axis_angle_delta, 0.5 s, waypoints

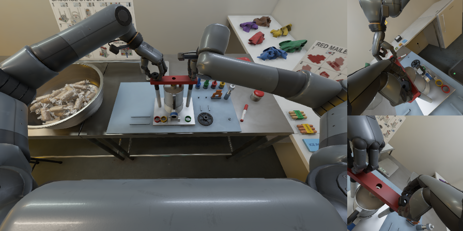R 568 -88 271, -1 1 -100, 100 6 -1, 27, tips 17 25 123, 26 69 125, 6 69 124, -13 41 58. L 565 81 270, 0 1 -100, 12 99 1, 27, tips 18 -24 124, 25 -66 125, 6 -69 124, -13 -41 58. Base. Head 0 58. Camera 118 1 651, 52 0 -85, -1 -100 0

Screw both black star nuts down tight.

right position: 0.1 -0.2 0.0; rotation: -0.04 0.01 -1.00 8.2; gripper: 3.3; thumb: 0.0 -0.3 0.0; index: 0.0 0.3 0.0; middle: 0.0 0.3 0.0; ring: 0.0 -0.1 0.2
left position: 0.2 -0.3 0.1; rotation: -0.01 0.01 -1.00 8.7; gripper: 3.3; thumb: 0.0 0.4 0.0; index: 0.0 -0.3 0.0; middle: 0.0 -0.3 0.0; ring: 0.0 0.1 0.1
base: 0.0 0.0 0.0
